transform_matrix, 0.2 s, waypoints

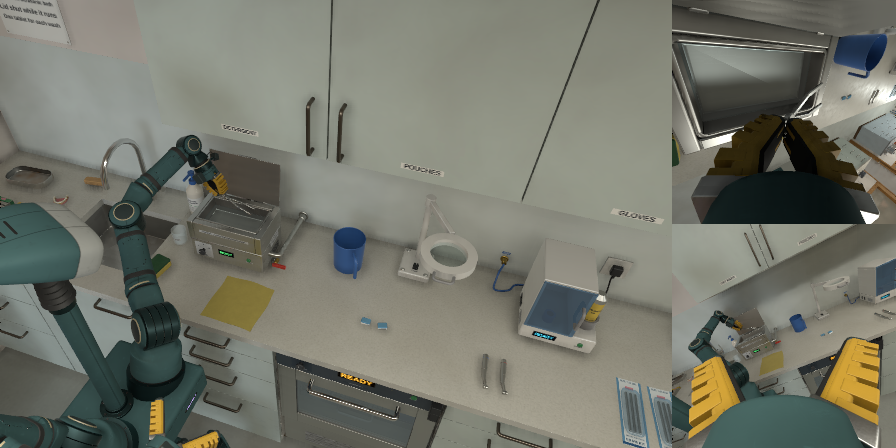R 382 -117 505, 8 99 -7, 97 -9 -24, 87. L -33 751 292, 53 -4 -85, 85 -7 53, 0. Camera 758 -466 1446, -20 70 -68, 95 31 4
right matrix: 0.247 0.966 0.078 0.382 0.049 -0.093 0.995 -0.117 0.968 -0.242 -0.070 0.505; gripper: 0.087
left matrix: 0.085 0.847 0.525 -0.033 0.996 -0.073 -0.044 0.751 0.002 0.527 -0.850 0.292; gripper: 0.000

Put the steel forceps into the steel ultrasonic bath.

left matrix: 0.085 0.869 0.487 -0.033 0.996 -0.075 -0.041 0.752 0.001 0.489 -0.872 0.278
